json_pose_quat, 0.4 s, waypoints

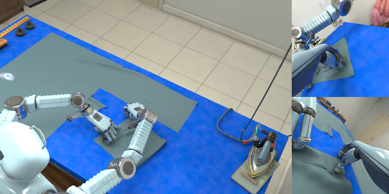R 747 -59 17, 0 -1 -100, 55 84 -1, 53, tips 16 55 128, 25 124 127, 7 124 127, -11 125 123, -27 127 107. L 562 -21 19, 0 1 -100, -5 100 1, 0, tips 16 -85 124, 24 -99 127, 6 -101 126, -11 -98 123, -27 -101 106. Camera -272 -700 1478, 60 33 -73, 53 -84 5
{"right": {"position": [0.747, -0.059, 0.017], "rotation": [0.001, 0.286, 0.958, -0.006], "gripper": 0.053, "thumb": [0.016, 0.055, 0.128], "index": [0.025, 0.124, 0.127], "middle": [0.007, 0.124, 0.127], "ring": [-0.011, 0.125, 0.123], "little": [-0.027, 0.127, 0.107]}, "left": {"position": [0.562, -0.021, 0.019], "rotation": [0.000, 0.023, -1.000, -0.004], "gripper": 0.000, "thumb": [0.016, -0.085, 0.124], "index": [0.024, -0.099, 0.127], "middle": [0.006, -0.101, 0.126], "ring": [-0.011, -0.098, 0.123], "little": [-0.027, -0.101, 0.106]}}

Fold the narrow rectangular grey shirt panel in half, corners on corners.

{"right": {"position": [0.747, -0.060, 0.013], "rotation": [0.000, 0.286, 0.958, -0.005], "gripper": 0.054, "thumb": [0.016, 0.050, 0.127], "index": [0.025, 0.125, 0.127]}, "left": {"position": [0.553, -0.020, 0.022], "rotation": [0.002, 0.024, -1.000, 0.001], "thumb": [0.017, -0.088, 0.122], "index": [0.024, -0.096, 0.126], "middle": [0.006, -0.100, 0.126]}}
